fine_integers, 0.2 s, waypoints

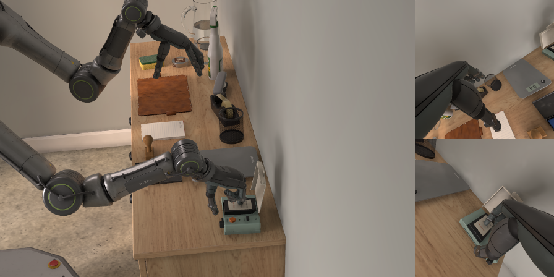R 806 -335 47, 5 2 -100, 93 36 5, 40, tips 18 14 148, 18 94 149, 7 52 88, -12 48 78, -25 47 71. L 704 71 272, 0 0 -100, -100 0 0, 114, tips 18 13 147, 25 -124 148, 5 -124 149, -15 -125 145, -33 -123 122. Camera 643 -1888 1244, 6 85 -53, 99 -10 -4
80554,-33453,4737,17520,25682,673,4043,1774,1448,14821,1774,9383,14947,722,5158,8814,-1168,4759,7829,-2519,4677,7064,70351,7101,27209,-22204,22216,14,11420,1788,1260,14701,2510,-12409,14842,480,-12450,14910,-1495,-12530,14465,-3344,-12296,12239

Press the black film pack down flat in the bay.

80298,-33538,3577,17708,25956,47,3141,1774,2148,14821,1774,8583,14947,713,5180,8794,-1173,4792,7786,-2488,4693,7058,70578,7097,27090,-22215,22221,22,11420,1788,1260,14701,2510,-12409,14842,480,-12450,14910,-1495,-12530,14465,-3344,-12296,12239
